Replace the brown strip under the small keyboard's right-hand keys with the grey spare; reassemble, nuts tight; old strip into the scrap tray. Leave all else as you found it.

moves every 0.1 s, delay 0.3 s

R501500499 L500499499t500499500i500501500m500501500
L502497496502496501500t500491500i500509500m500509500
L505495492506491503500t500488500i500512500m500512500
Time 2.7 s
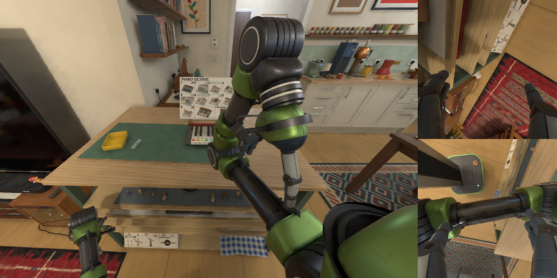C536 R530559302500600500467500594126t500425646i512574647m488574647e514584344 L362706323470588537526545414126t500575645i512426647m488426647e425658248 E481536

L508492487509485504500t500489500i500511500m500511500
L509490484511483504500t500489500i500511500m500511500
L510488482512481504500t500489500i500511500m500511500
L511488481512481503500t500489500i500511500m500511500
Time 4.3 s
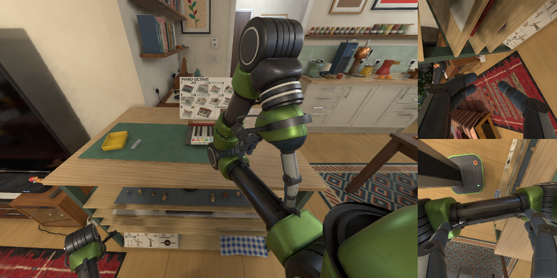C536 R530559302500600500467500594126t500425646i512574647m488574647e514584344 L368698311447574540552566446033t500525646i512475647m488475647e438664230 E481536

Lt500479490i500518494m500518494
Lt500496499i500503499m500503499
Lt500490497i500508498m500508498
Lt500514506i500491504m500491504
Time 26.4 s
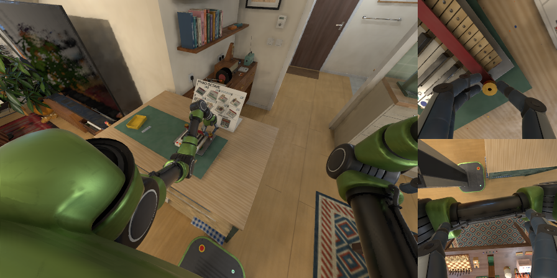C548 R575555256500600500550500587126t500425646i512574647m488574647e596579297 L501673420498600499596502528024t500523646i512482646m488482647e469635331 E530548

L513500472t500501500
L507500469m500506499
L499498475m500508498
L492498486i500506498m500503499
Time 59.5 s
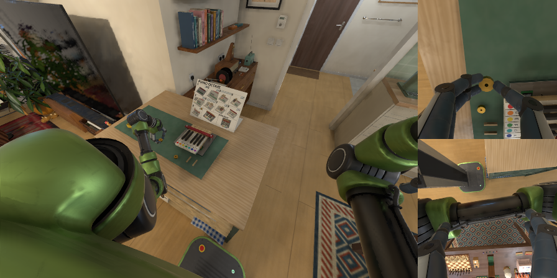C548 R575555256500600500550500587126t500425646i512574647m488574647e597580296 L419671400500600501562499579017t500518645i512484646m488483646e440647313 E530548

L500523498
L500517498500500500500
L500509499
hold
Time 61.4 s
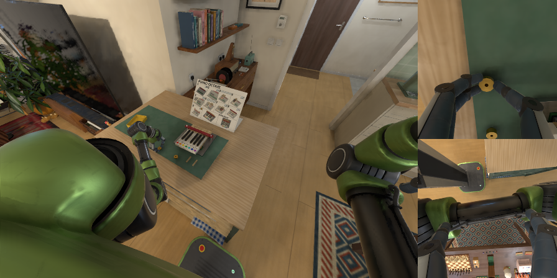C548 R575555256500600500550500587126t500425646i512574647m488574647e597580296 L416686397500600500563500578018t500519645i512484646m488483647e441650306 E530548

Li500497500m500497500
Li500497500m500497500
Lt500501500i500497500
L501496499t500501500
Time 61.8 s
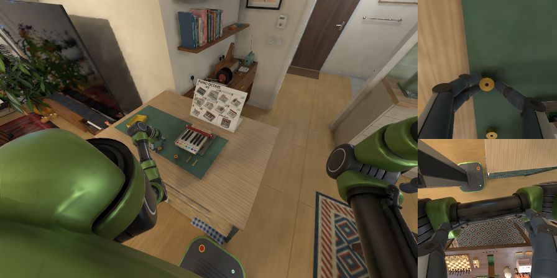C548 R575555256500600500550500587126t500425646i512574647m488574647e597580296 L416686397500600500563500578024t500522645i512481646m488480646e441650306 E530548

L501491499
L501484499
L501477500t500501500
L503470502
L508464507500499500500
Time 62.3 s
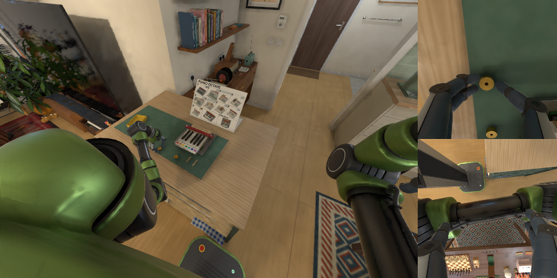C548 R575555256500600500550500587126t500425646i512574647m488574647e597580296 L416685397500600500563500578029t500523645i512478646m488477647e441650307 E530548

L518463516500498500500
L527467526500497500500
L536477534500496500500
L541487540500495500500
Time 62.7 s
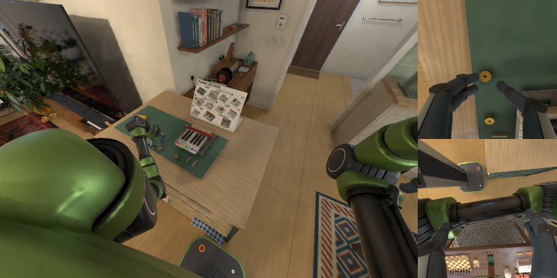C548 R575555256500600500550500587126t500425646i512574647m488574647e597580296 L417676398500600500562500578030t500524645i512477646m488477647e440648309 E530548

L544493543500495500500
L544497543500495500500
L544498543500495500500
L544499542500495501500
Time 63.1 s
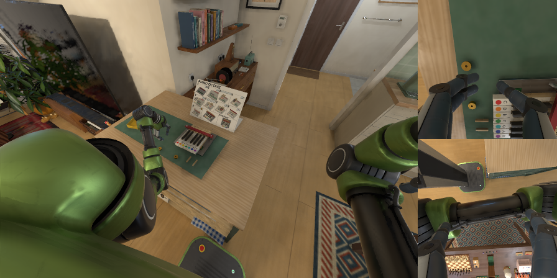C548 R575555256500600500550500587126t500425646i512574647m488574647e597580296 L428668409500600500559501581030t500524645i512477646m488477647e442644318 E530548

L543499541500495501500
L540500538501496500500
L535501534501496500500
L529503528501497500500
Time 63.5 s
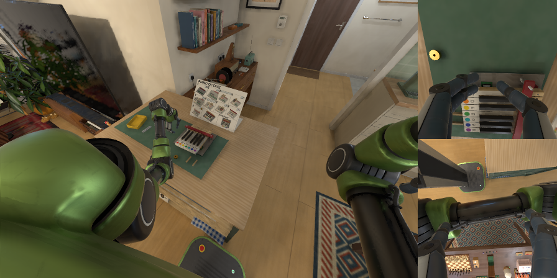C548 R575555256500600500550500587126t500425646i512574647m488574647e596579296 L443667425500600498554502584030t500524645i512477646m488477647e448637329 E530548

L521506520
L514507513501498500500
L507505506
hold
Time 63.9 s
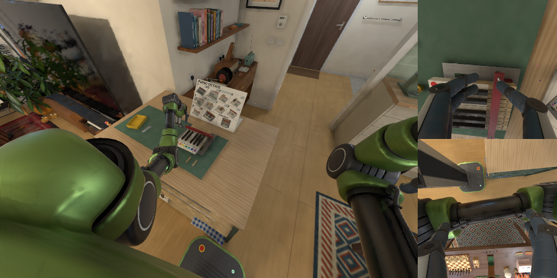C548 R575555256500600500550500587126t500425646i512574647m488574647e596579296 L457668438499600498549502587030t500524645i512477646m488477647e454627340 E530548

hold
hold
L501499498
hold
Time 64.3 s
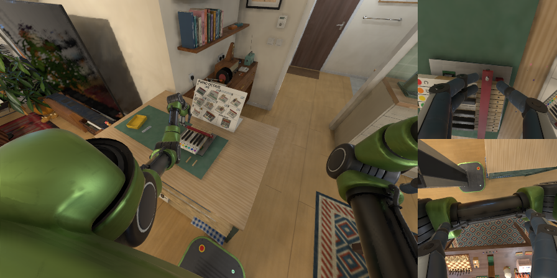C548 R575555256500600500550500587126t500425646i512574647m488574647e596579296 L459670441499600498548502588030t500524645i512477646m488477647e455625341 E530548

L501499498
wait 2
L500505498
L499512498t500496499i500502500m500503499
L499516497t500498500m500502500
L499515498t500497499m500503499
L500511498t500500501m500500501
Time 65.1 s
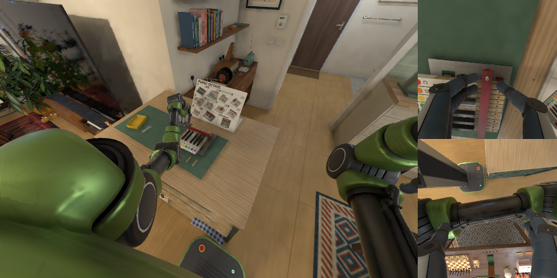C548 R575555256500600500550500587126t500425646i512574647m488574647e596579296 L460671441499600498548502588030t500524645i512477646m488477647e455626340 E530548

L500507499t500497499i500503499m500503499
L501504498t500501501i500499501m500499501
Li500499500
Li500499501m500499501
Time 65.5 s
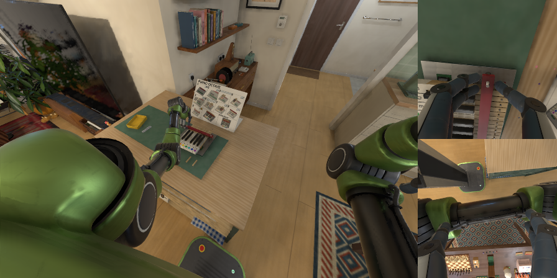C548 R575555256500600500550500587126t500425646i512574647m488574647e596579296 L459677441499600498548502588025t500522645i512479646m488479646e455627340 E530548

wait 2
Lt500495500i500505500m500506500
hold
Lt500495500i500505500m500506500
Lt500499500i500505500m500501500
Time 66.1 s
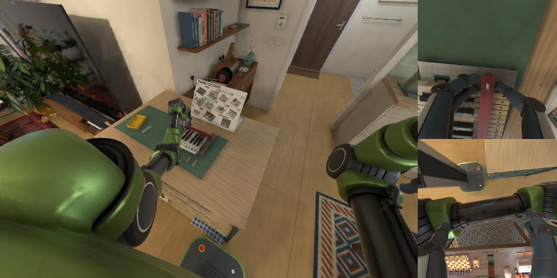C548 R575555256500600500550500587126t500425646i512574647m488574647e596579296 L459678441499600498548502588026t500522646i512479647m488479647e455627340 E530548

Lt500491496i500507497m500508497
Lt500481492i500513495m500515494
Lt500474487i500519491m500521491
hold
L500498499499501500500
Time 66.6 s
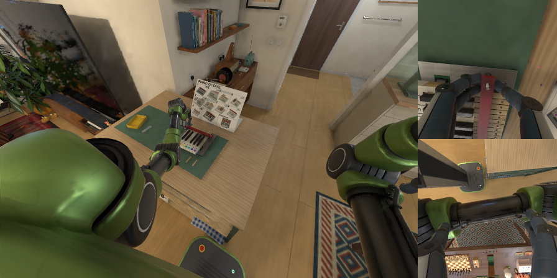C548 R575555256500600500550500587126t500425646i512574647m488574647e596579296 L459678441499600498548502588018t500519646i512484647m488483647e455627340 E530548

L500497499497501499500t500477489m500521491
L500496499496500498500i500520492
L500496499495500497500
L500495498496500497500
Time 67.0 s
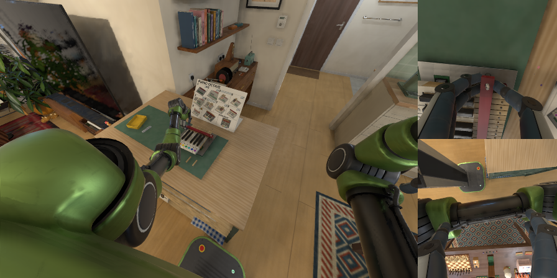C548 R575555256500600500550500587126t500425646i512574647m488574647e596579296 L459678441499600498549502587016t500516644i512484646m488484647e455626340 E530548

L500492499
L500490498
L500488499
L500488498
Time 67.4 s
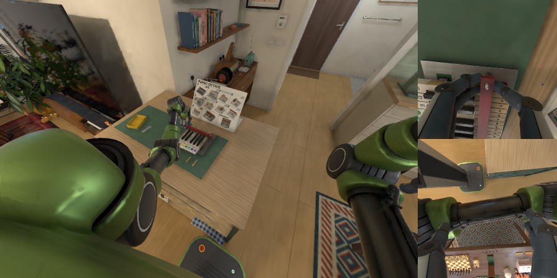C548 R575555256500600500550500587126t500425646i512574647m488574647e596579296 L459677441502600492549506587016t500516644i512484646m488484647e454622343 E530548

L501489498
L501491498
hold
hold
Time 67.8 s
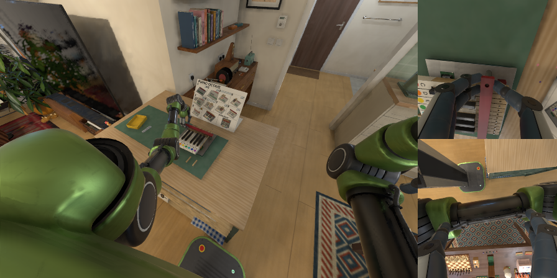C548 R575555256500600500550500587126t500425646i512574647m488574647e596579296 L459674441503600492549506587016t500516644i512484646m488484647e454622343 E530548

hold
L495496494
L489494490
L482494484
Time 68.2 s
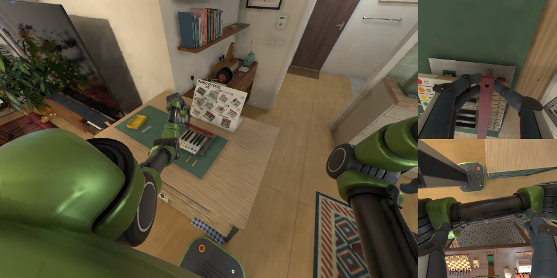C548 R575555256500600500550500587126t500425646i512574647m488574647e596579296 L459672441503600492549506587016t500516644i512484646m488484647e454622343 E530548

L476495479499500500500
L470496473
L465497469
L459498464
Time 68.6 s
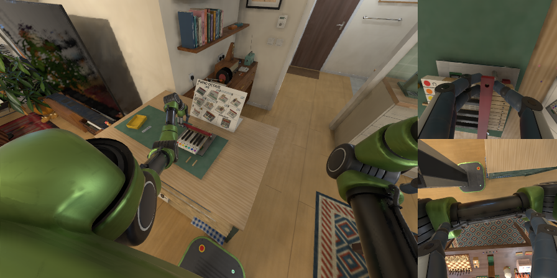C548 R575555256500600500550500587126t500425646i512574647m488574647e596579296 L454671437503600492549506587016t500516644i512484646m488484647e452626340 E530548

L454498461
L451499459
L450499458499499500500
L450499458
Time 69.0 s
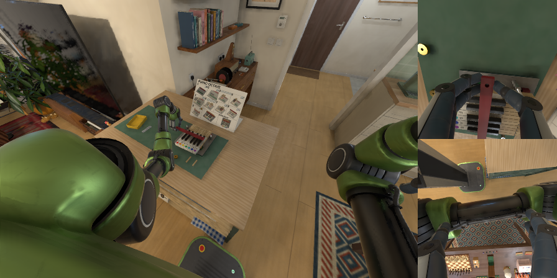C548 R575555256500600500550500587126t500425646i512574647m488574647e596579296 L443670427503600492549506587016t500516644i512484646m488484647e448632334 E530548

L451500458
L454505461t500478490i500520491m500522490
L459512464
L468520472
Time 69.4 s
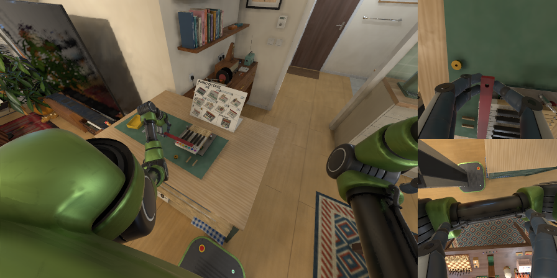C548 R575555256500600500550500587126t500425646i512574647m488574647e597579296 L425670413503600492548506588016t500516644i512484646m488484647e441639325 E530548

L477527480
L488528489
L495526494
L499520497
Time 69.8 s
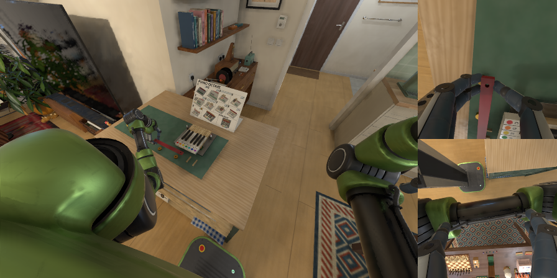C548 R575555256500600500550500587126t500425646i512574647m488574647e597580296 L411675402503600491548506588016t500517644i512484646m488484647e437643317 E530548

L500514498
hold
hold
L501499499
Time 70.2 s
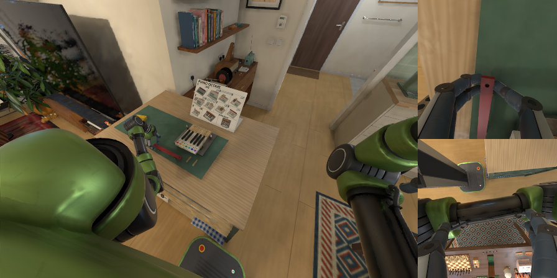C548 R575555256500600500550500587126t500425646i512574647m488574647e597580296 L409685400503600491548507587016t500517644i512484646m488484647e436645313 E530548

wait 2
Lt500489496i500510496m500511496
Lt500499500i500501500m500501500
Lt500501500i500499500m500499500
Lt500502500i500497500m500497500
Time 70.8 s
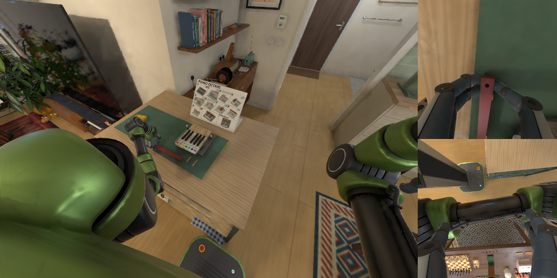C548 R575555256500600500550500587126t500425646i512574647m488574647e597580296 L409686400502600491548507588016t500517644i512484646m488484647e437646313 E530548

Lt500503500i500497500m500496500
hold
Li500498500
Lt500501500i500498500m500498499
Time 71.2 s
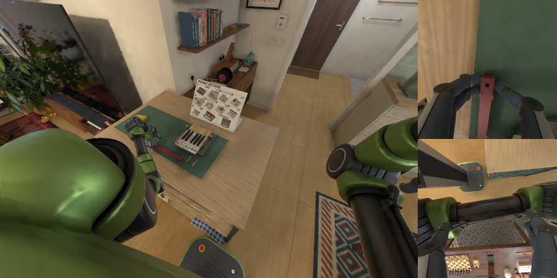C548 R575555256500600500550500587126t500425646i512574647m488574647e597580296 L409686400503600491548507587021t500519645i512481647m488481647e437645313 E530548

L500497499t500501500m500499499
L500495499t500501500
L500488499t500501500
L500481499500500501500
L499473501501504504500
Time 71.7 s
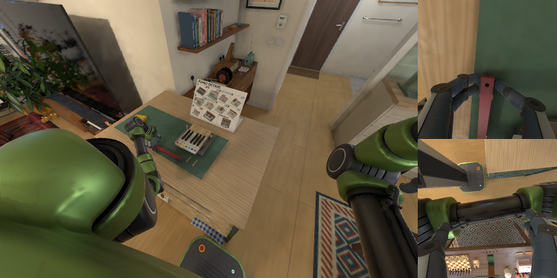C548 R575555256500600500550500587126t500425646i512574647m488574647e597580296 L409686400503600491548507587026t500522645i512479647m488478647e436645313 E530548

L498468504502510508500
L496467510504517514500
L494471516505524519500
L495478520505530523500
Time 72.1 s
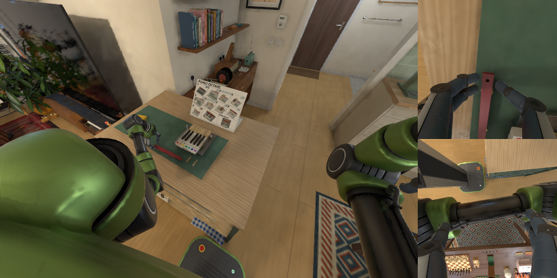C548 R575555256500600500550500587126t500425646i512574647m488574647e597580296 L409679401500600492550507586027t500523645i512478647m488478646e436644315 E530548

L497484522505533524500
L500487523504535525500
L502488524504535524500
L506488525503536524500
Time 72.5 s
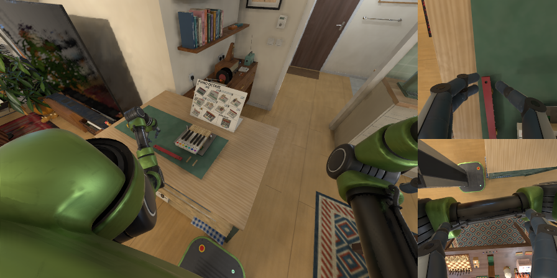C548 R575555256500600500550500587126t500425646i512574647m488574647e597580296 L407670406480598499567515572027t500523645i512478647m488478646e437643318 E530548

L509488527503536523500
L513488527502536523500
L517488528502536523500
L521488527501537522500
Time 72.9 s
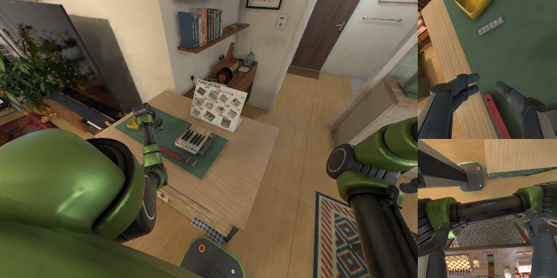C548 R575555256500600500550500587126t500425646i512574647m488574647e597580296 L406666415455588518584535541027t500523645i512478647m488478646e441642321 E530548

L525488526501537522500
L529489525500537521500
L532490523499537521500
L536490522498538521500
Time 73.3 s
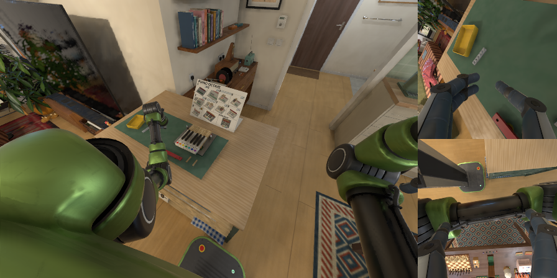C548 R575555256500600500550500587126t500425646i512574647m488574647e596580296 L411662426446573542581558504027t500523645i512478647m488478646e446641323 E530548

L539491520498538521500
L541493517497538520500
L543495514496538520500
L545496511495538520500
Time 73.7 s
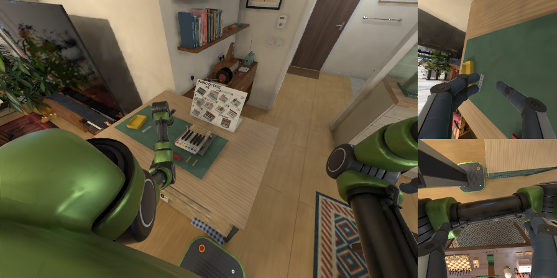C548 R575555256500600500550500587126t500425646i512574647m488574647e596579296 L422658435453560564558576471027t500523645i512478647m488478646e450641324 E530548

L546498507494537520500
L547500504494537519500
L547502501493537519500
L546503497492538519500
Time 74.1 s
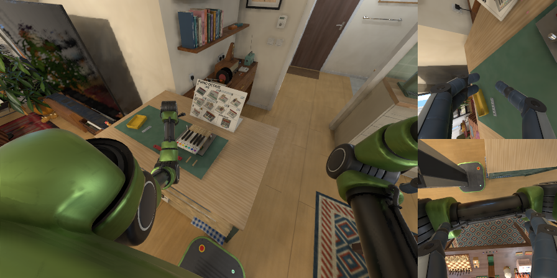C548 R575555256500600500550500587126t500425646i512574647m488574647e596579296 L439657442476554580513584447027t500523645i512478647m488478646e456641325 E530548

L546505493491538520500
L544507490491537519500
L542508487490537519500
L540508484489536519500
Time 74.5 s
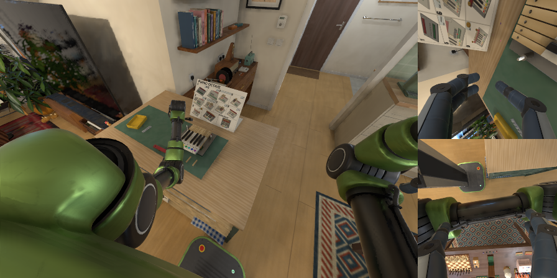C548 R575555256500600500550500587126t500425646i512574647m488574647e596579296 L454658443497558582474578444027t500523645i512478647m488478646e459640325 E530548

L538509481488536520500
L535510478487536520500
L532510475487536520500
L528509473486535519500
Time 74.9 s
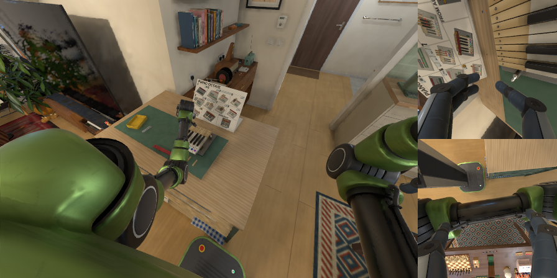C548 R575555256500600500550500587126t500425646i512574647m488574647e596579296 L469661439517569571434561456027t500523645i512478647m488478646e464640326 E530548

L524509471485535520500
L521508470484535520500
L518506470484534520500
L514505470483533520500
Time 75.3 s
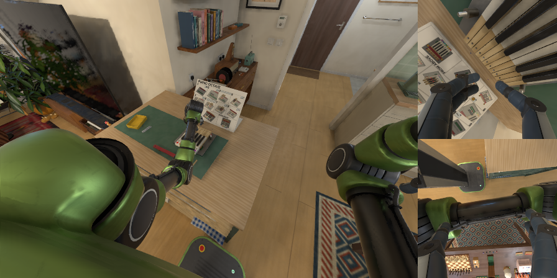C548 R575555256500600500550500587126t500425646i512574647m488574647e596579296 L481665431525583549409537483027t500523645i512478647m488478646e469640325 E530548

L511504470483532520500
L507505472484529519500
L505507476486524516500
L502507483490517511500
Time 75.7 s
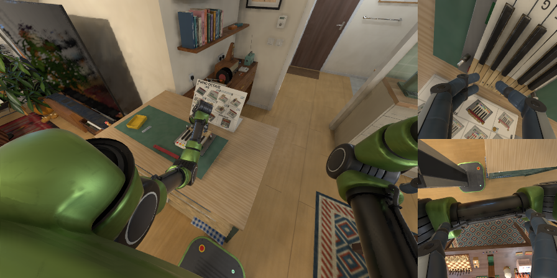C548 R575555256500600500550500587126t500425646i512574647m488574647e596579296 L488668419516597519403511522027t500523645i512478647m488478646e475639325 E530548

hold
L500501496498503502500
L500500498
hold
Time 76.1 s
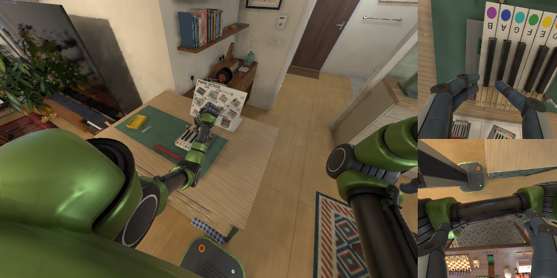C548 R575555256500600500550500587126t500425646i512574647m488574647e596579296 L489671411501600501412500547027t500523645i512478647m488478646e477640323 E530548

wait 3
L499499499
hold
hold
L499499499
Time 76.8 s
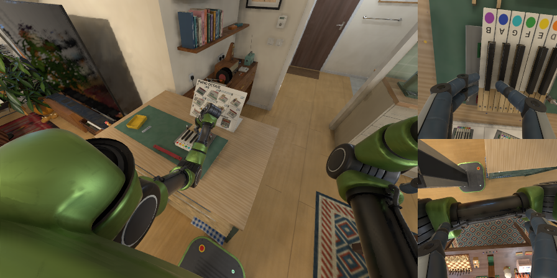C548 R575555256500600500550500587126t500425646i512574647m488574647e596579296 L489671410500600500412500548027t500523645i512478647m488478646e477640323 E530548

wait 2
L500505499t500496500i500505500m500505500
L500509499
L500512498t500496500i500505500
L500511499i500501500m500501500
